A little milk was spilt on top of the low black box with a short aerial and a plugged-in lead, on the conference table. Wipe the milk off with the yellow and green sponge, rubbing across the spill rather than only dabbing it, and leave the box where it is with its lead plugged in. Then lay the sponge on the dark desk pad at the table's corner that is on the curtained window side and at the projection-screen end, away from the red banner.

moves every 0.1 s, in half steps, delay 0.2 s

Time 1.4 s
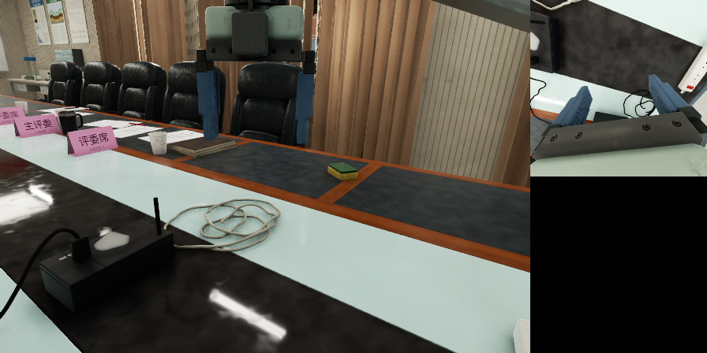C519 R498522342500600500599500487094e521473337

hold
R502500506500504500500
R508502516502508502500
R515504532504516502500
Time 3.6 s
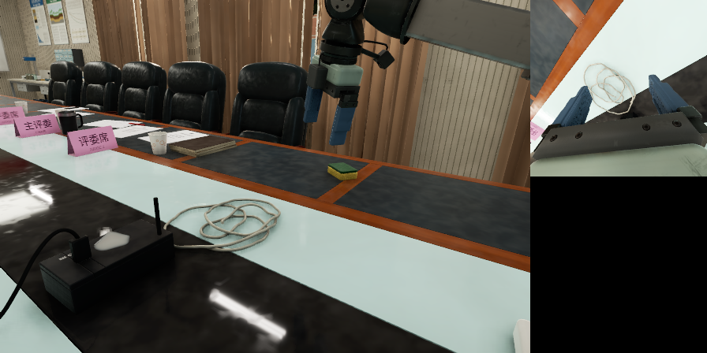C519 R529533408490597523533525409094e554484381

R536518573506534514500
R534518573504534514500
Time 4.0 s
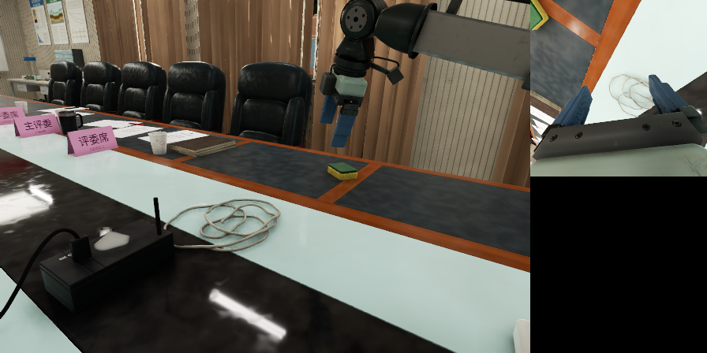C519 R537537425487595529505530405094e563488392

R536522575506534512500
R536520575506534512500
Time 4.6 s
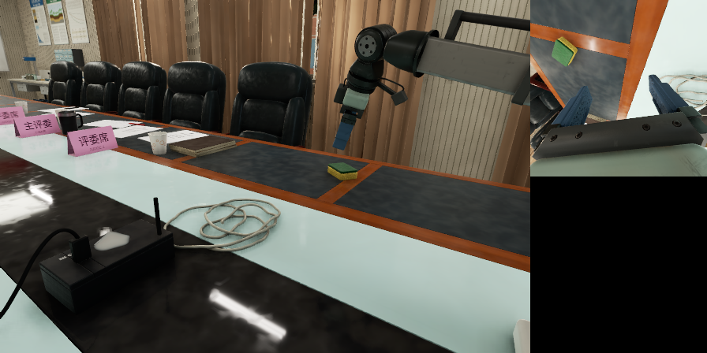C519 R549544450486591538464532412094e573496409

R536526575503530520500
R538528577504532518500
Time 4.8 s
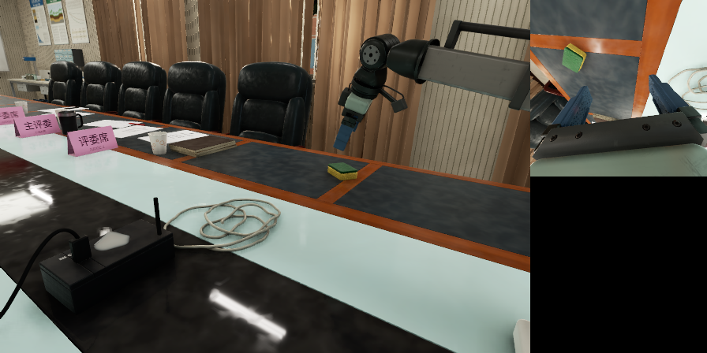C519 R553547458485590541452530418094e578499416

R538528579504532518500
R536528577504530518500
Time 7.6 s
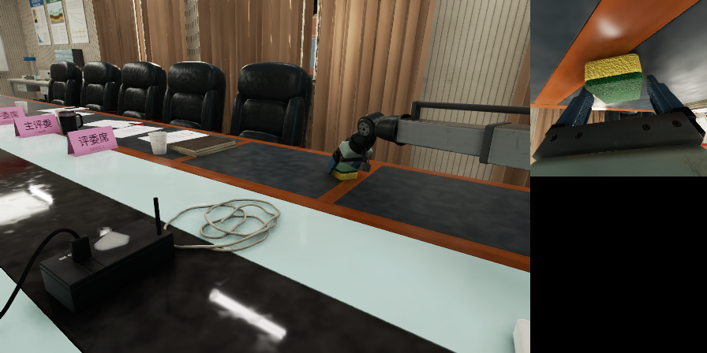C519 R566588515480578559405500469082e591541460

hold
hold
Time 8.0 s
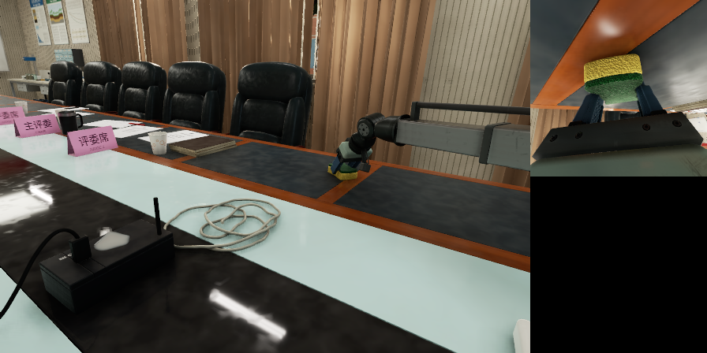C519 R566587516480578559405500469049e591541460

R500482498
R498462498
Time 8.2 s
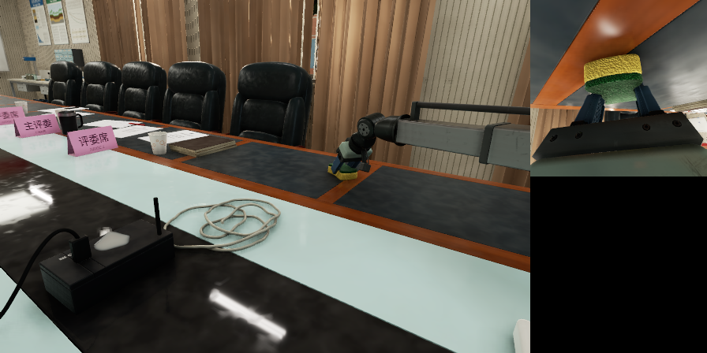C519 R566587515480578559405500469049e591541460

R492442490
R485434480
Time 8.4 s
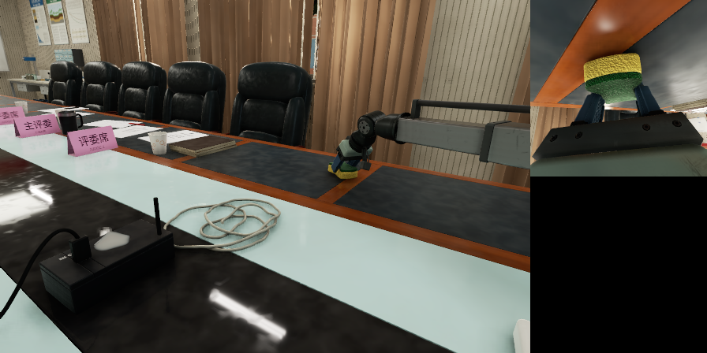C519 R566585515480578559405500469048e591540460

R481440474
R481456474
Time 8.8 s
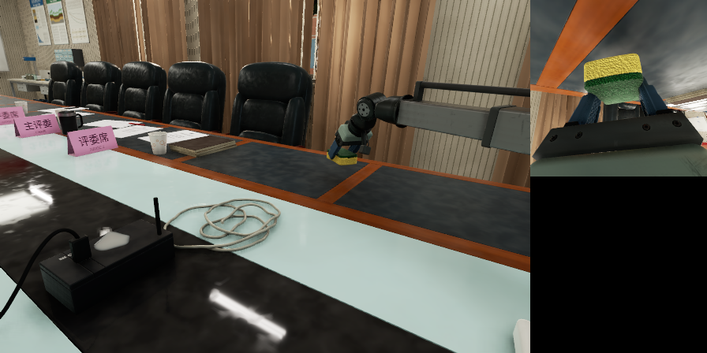C519 R563572511480578559405500469062e588528457

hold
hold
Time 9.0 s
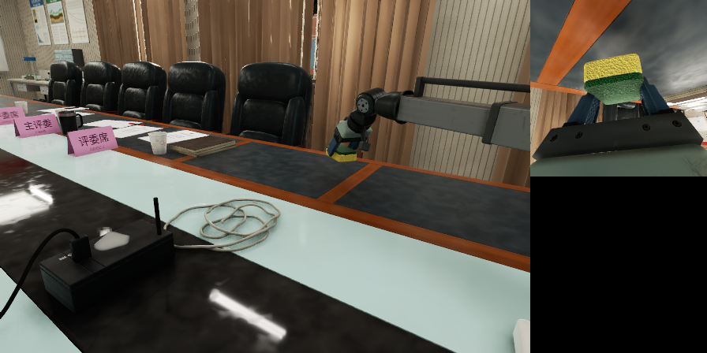C519 R562570509481578559405500469064e587526455

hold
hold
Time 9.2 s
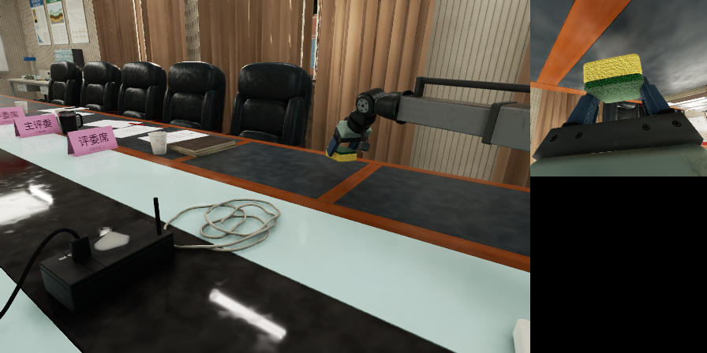C519 R562570509481578559405500469065e587526455

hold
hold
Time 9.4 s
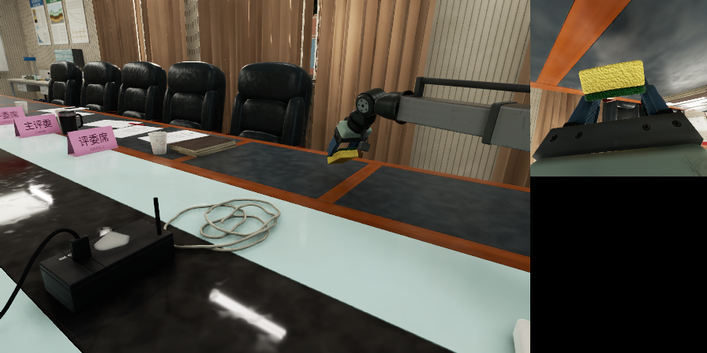C519 R562570509480578559405500469058e587526455

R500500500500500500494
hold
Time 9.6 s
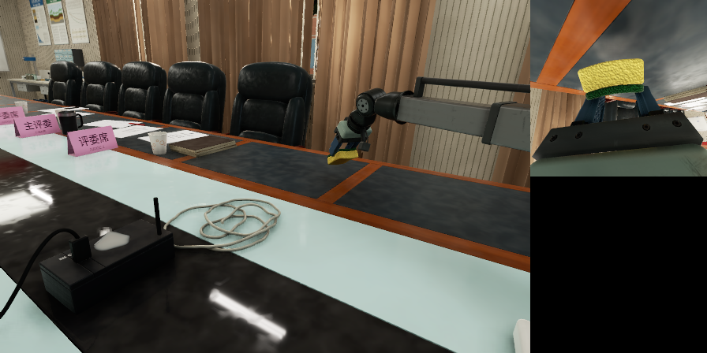C519 R562570509480578559405500469048e587526455

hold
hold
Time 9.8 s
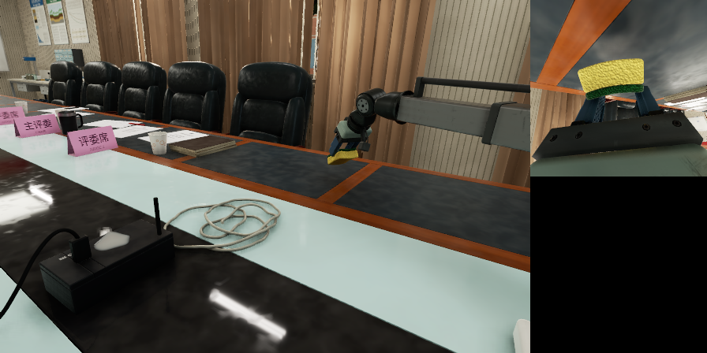C519 R562570509480578559405500469048e587526455

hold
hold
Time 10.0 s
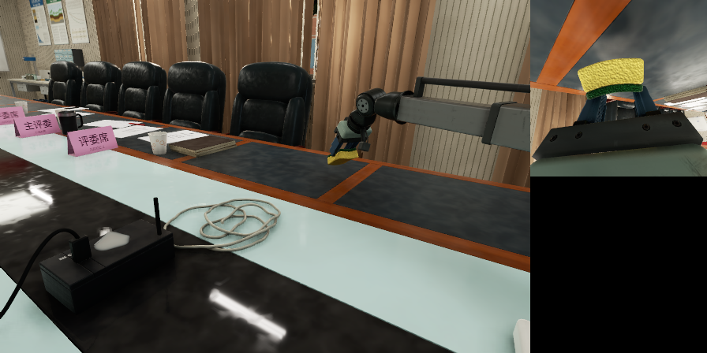C519 R562570509480578559405500469043e587526455

R485496480500498500500
R469492457500494500500
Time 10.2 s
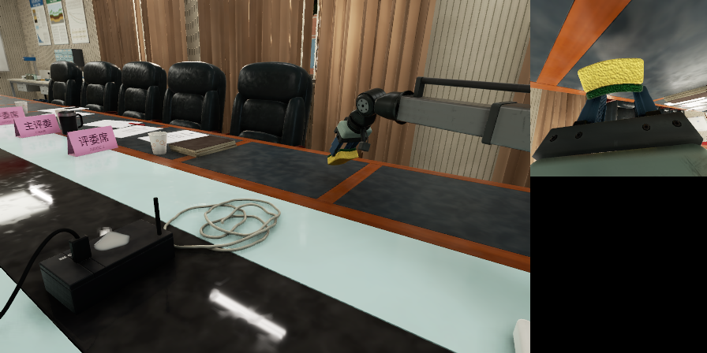C519 R562570509480578559405500469043e587526455

R456486435500492500500
R448484423498490500500
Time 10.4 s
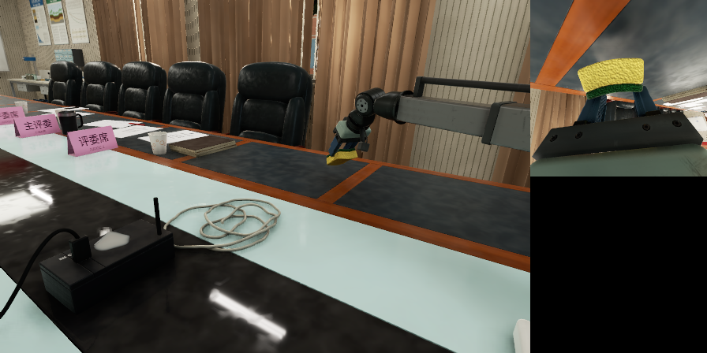C519 R559569506480578559405500468043e586526453

R438482414498490500500
R438484416500490500500
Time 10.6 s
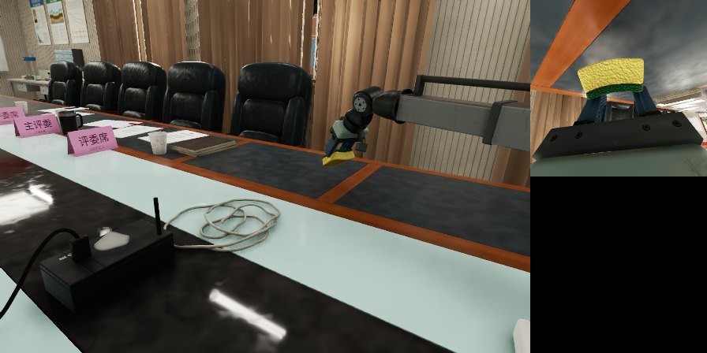C519 R554568499478578558406500465043e583524448

R440484416500490500500
R436484410498488500500
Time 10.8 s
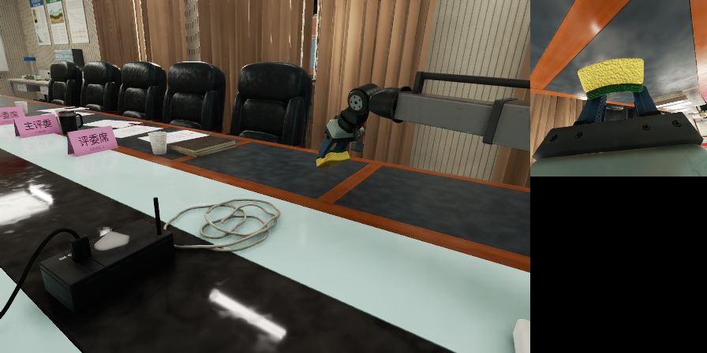C519 R548566489476579557408500461043e579522439

R438484412498488500500
R438486412498488500500
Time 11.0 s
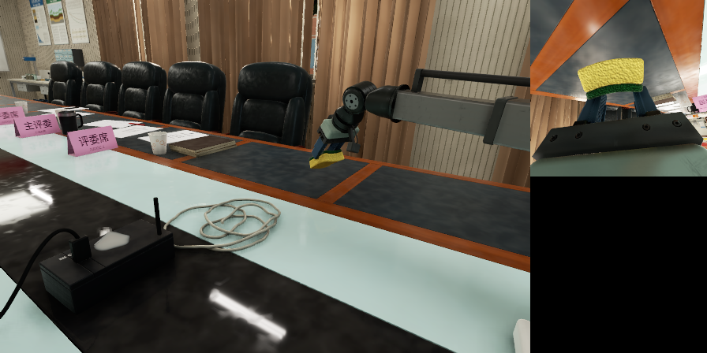C519 R541564480474579556409500458043e574521432

R438486414498488500500
R438486414498490502500
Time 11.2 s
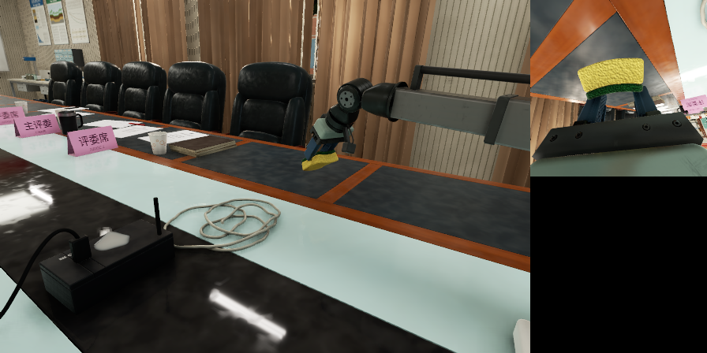C519 R534563470471579554411500453043e569519424

R438486412498490502500
R438488412498488500500
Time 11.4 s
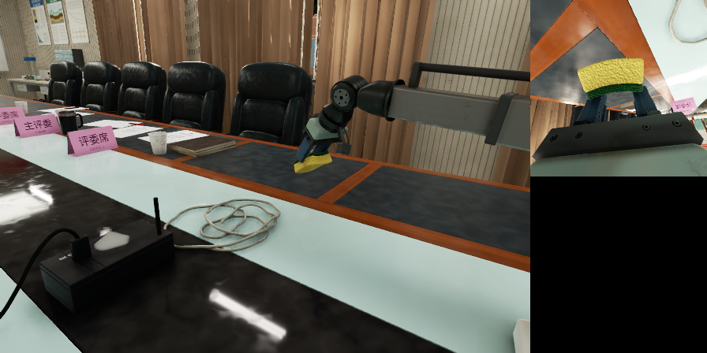C519 R527561461469579552414499450043e565518416

R438490412498488500500
R440490416500488500500
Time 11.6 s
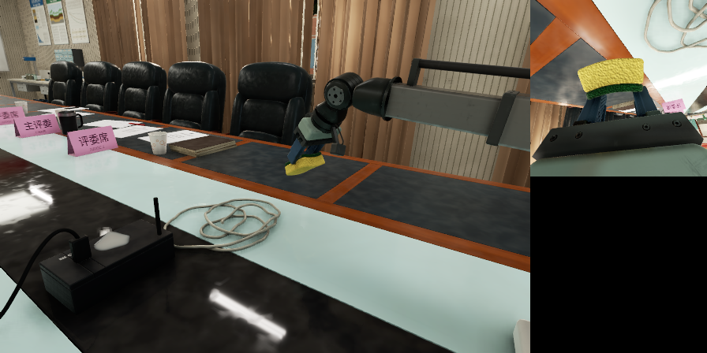C519 R521560451467580551416499446043e560516408

R438490414500488500500
R436492410500488500500
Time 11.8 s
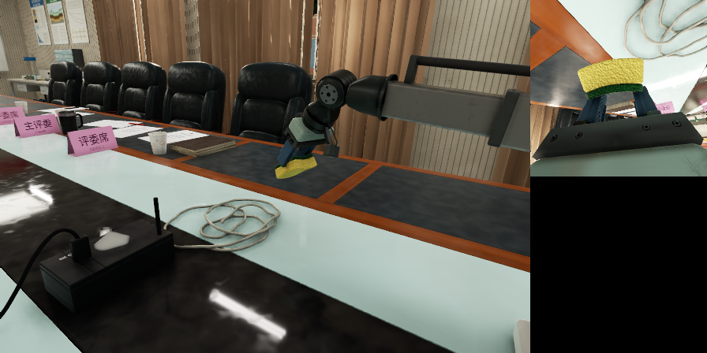C519 R514558441465580549418499443043e556515401

R438492412500488502500
R438492412500488502500
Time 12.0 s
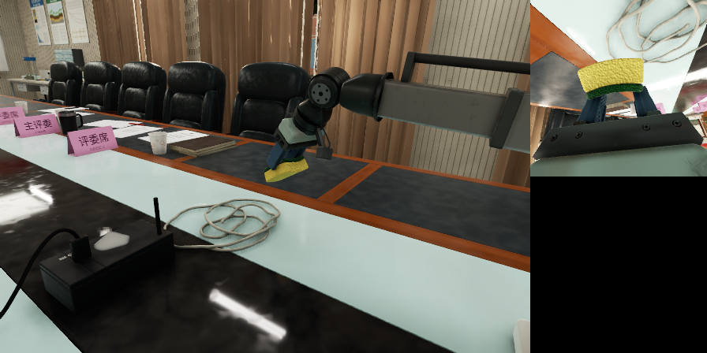C519 R507557432463580547421499439043e551514393

R438494414500488500500
R436496412500486500500
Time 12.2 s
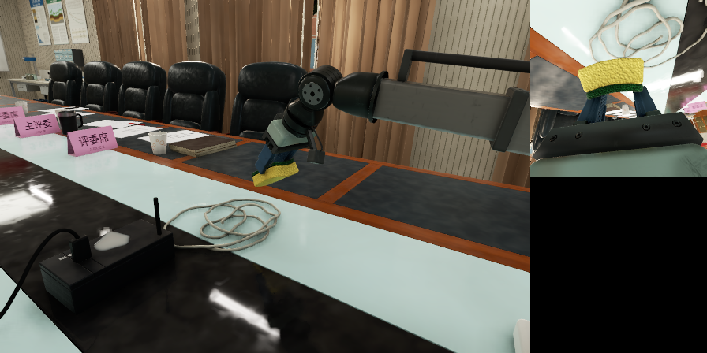C519 R501557422460579546423499436043e546514385

R438498414500486500500
R438498412502488502500
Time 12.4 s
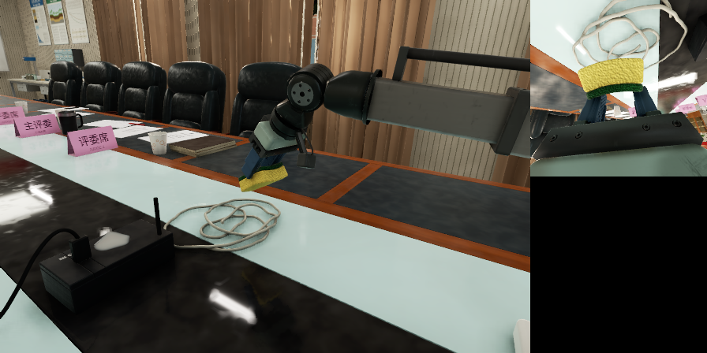C519 R494556412458580544426499432043e541513378

R438500414502488502500
R438502414500488500500
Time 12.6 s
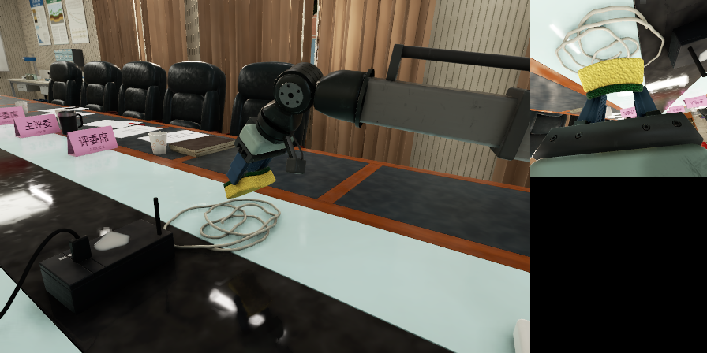C519 R487556403456579542430499429043e536513370

R438502412500488500500
R438502410500486500500
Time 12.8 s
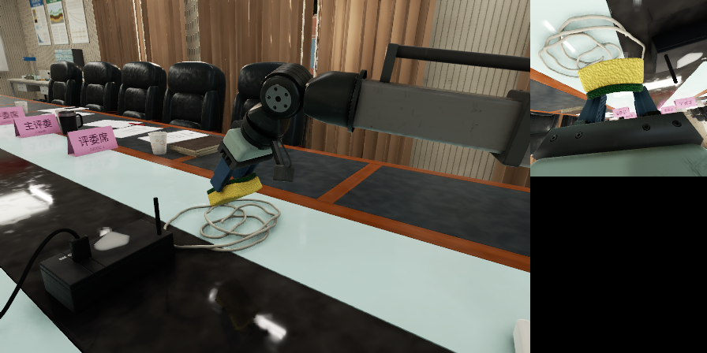C519 R480556393454579541433499426043e531513362

R436502412500486500500
R434506418500486502500
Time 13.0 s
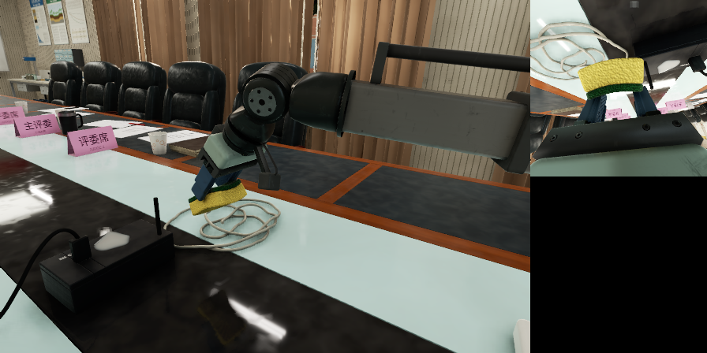C519 R473556383452579539437500423043e526513355

R428518436500488502500
R423530458500490500500
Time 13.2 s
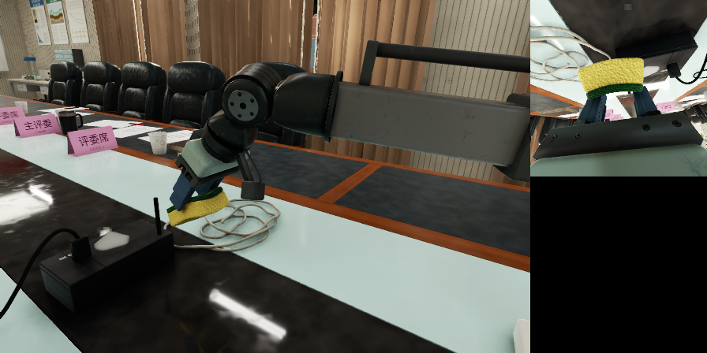C519 R466556374450579537441500419043e520513348

R424540488
R438540512
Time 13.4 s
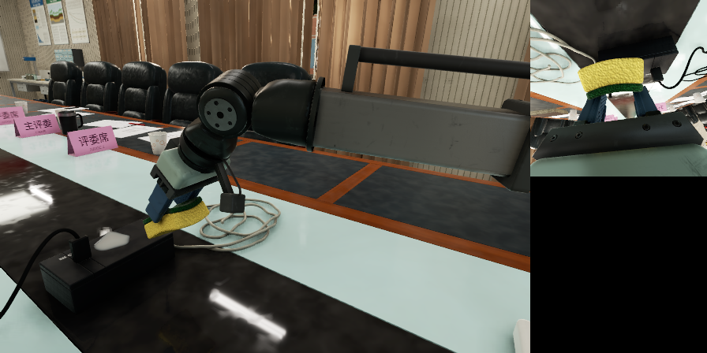C519 R458559368448578535444500417043e514515343

R453534521
R470524517
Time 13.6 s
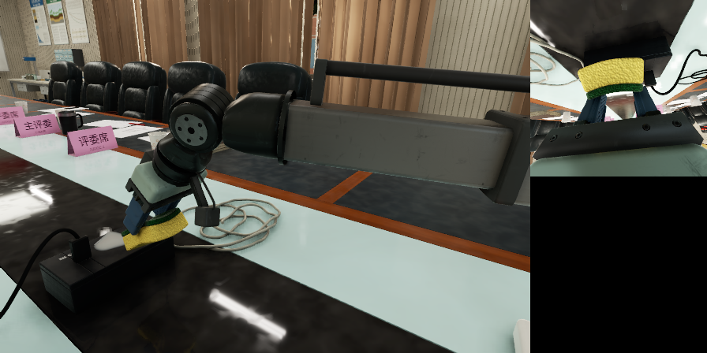C519 R450563367448578534445500416043e506519342

R486512510
R498504504
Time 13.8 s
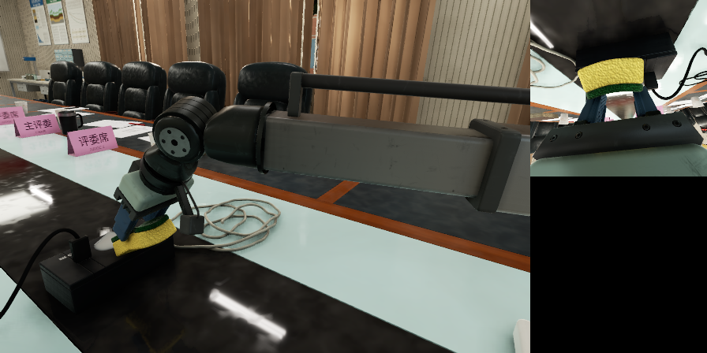C519 R446567369448578534445500416043e501522344

hold
hold
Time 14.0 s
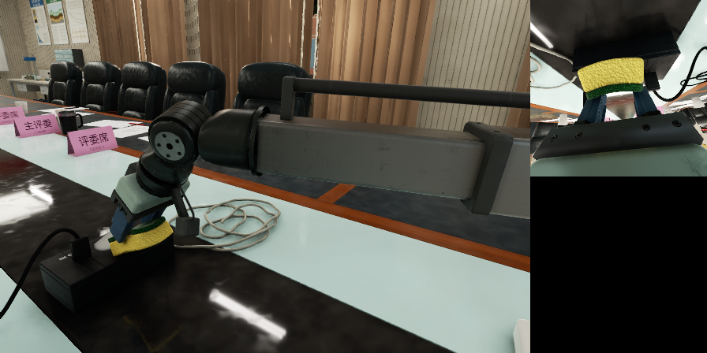C519 R445567370448578534445500416043e499523345

hold
R486494508
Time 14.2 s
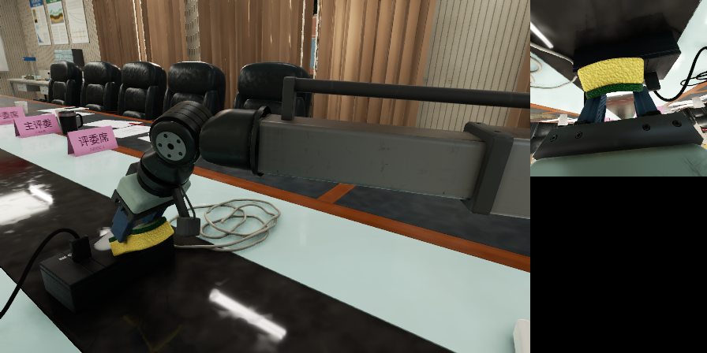C519 R445567370448578534445500416043e499523345

R472490517
R457492527
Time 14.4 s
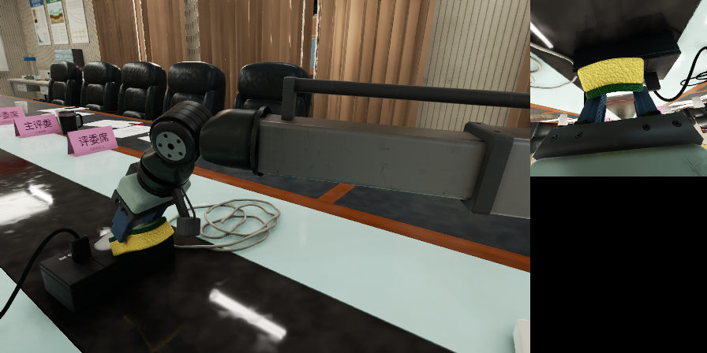C519 R445567370448578534445500416043e499523345

R449496533
R451502531
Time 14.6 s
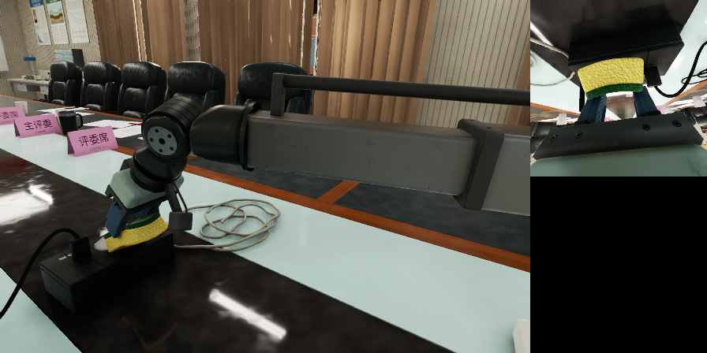C519 R441566373448578534445500416043e496522347

R463508523502500500524
R486514510
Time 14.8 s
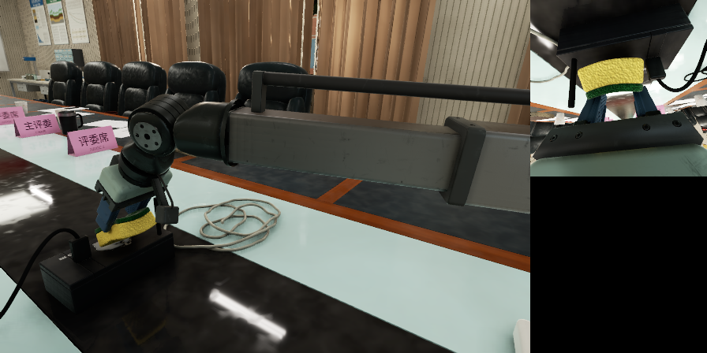C519 R435566376448578534445500416043e491522350

R504518498
R514522490
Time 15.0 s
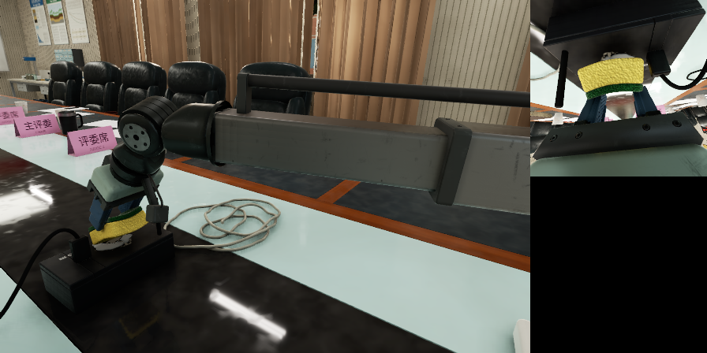C519 R432567378448578534445500416043e486523352

R518524488
R518524488
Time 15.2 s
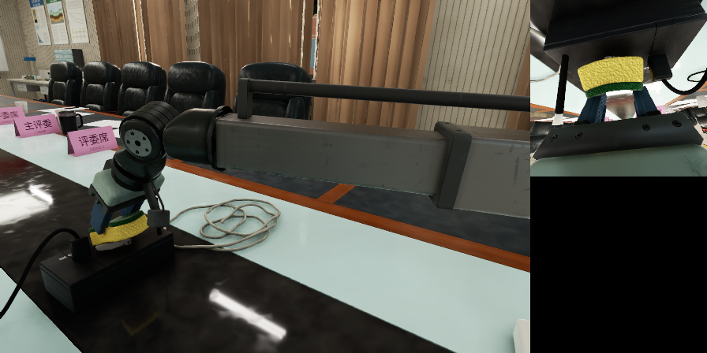C519 R433569378448578534445500416047e487524352

R514520490
R506512494
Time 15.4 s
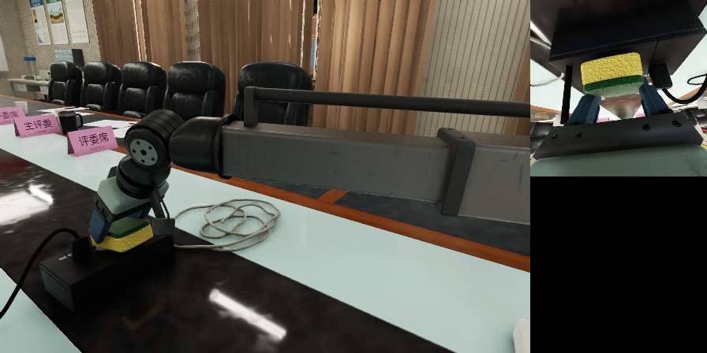C519 R435572377448578534445500416067e489527351

hold
hold
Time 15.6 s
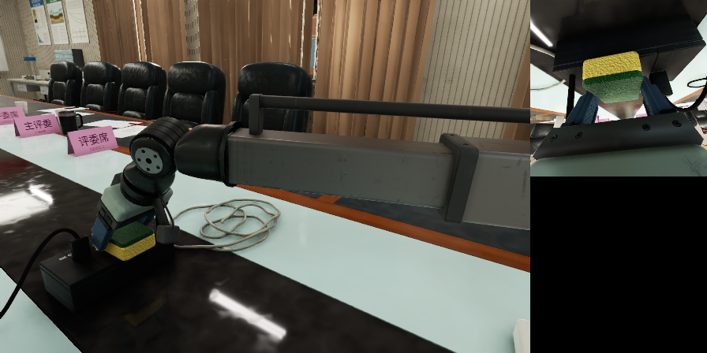C519 R436574376448578534445500416067e490529350

hold
R500500500498500500490
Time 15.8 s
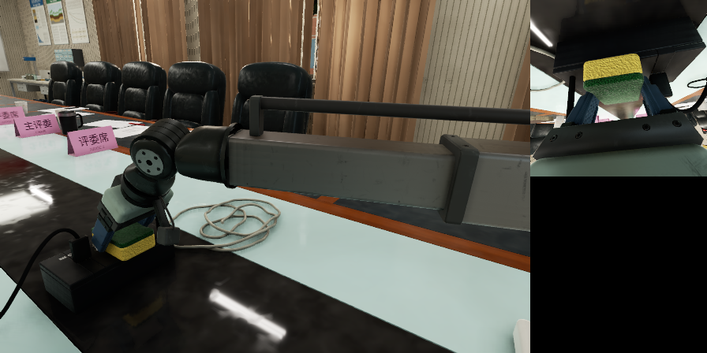C519 R436574376448578534445500416067e490529350

R500500500498500500490
R500500500500500500490
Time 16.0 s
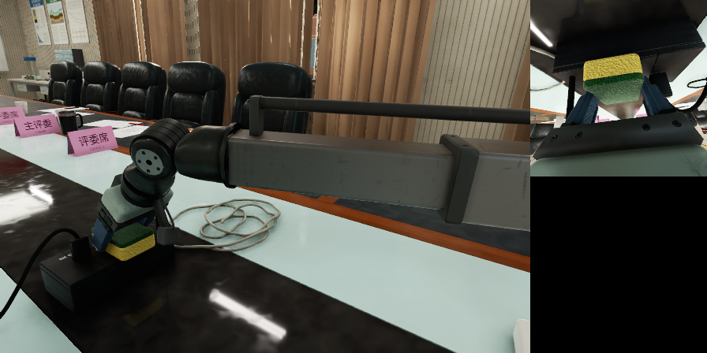C519 R436574376448578534445500416067e490529350

hold
R500500500500500500490
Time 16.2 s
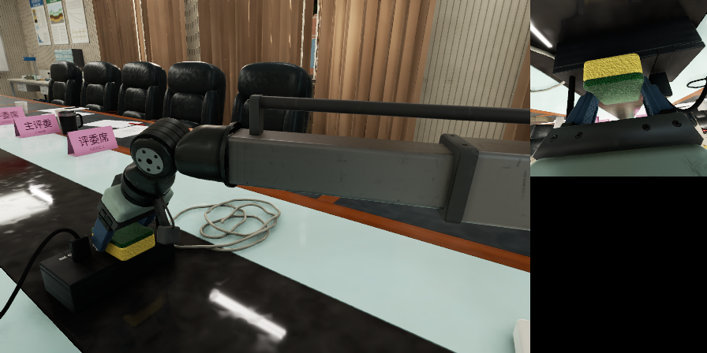C519 R436574376448578534445500416067e490529350

R500500500500500500490
R500500500500500500490
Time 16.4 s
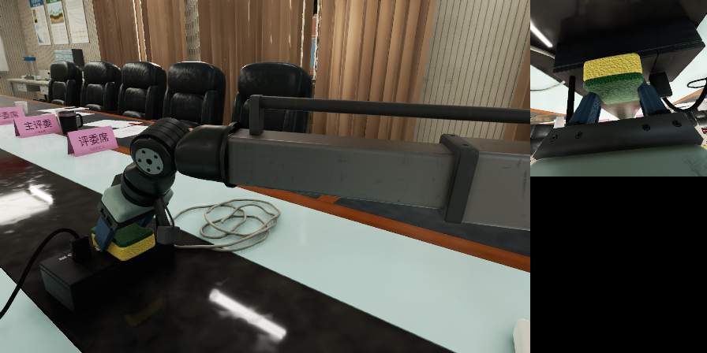C519 R436574376448578534445500416058e490529350

hold
R500502500500500500493
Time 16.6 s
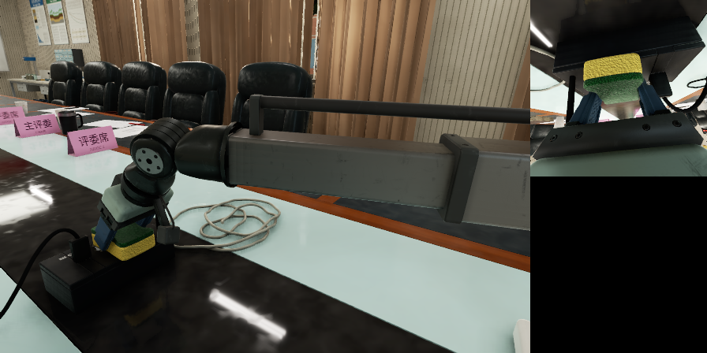C519 R436574376448578534445500416056e490529350

hold
hold
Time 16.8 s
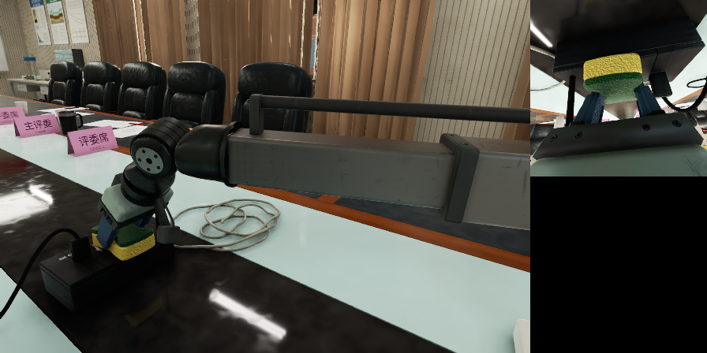C519 R436574376448578534445500416047e490529350

hold
hold
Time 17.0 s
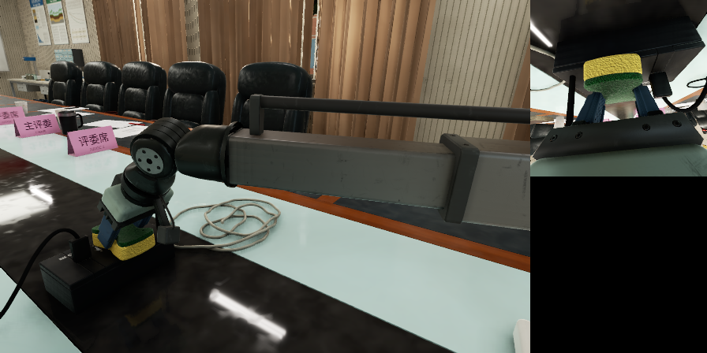C519 R436574376448578534445500416047e490529350

hold
R490504504
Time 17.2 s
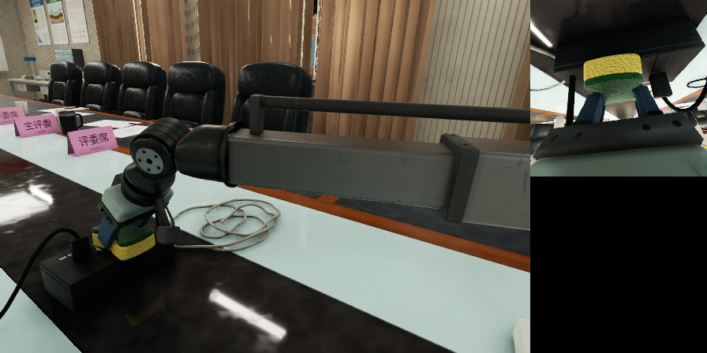C519 R436574376448578534445500416046e490529350

R478506509
R462506517
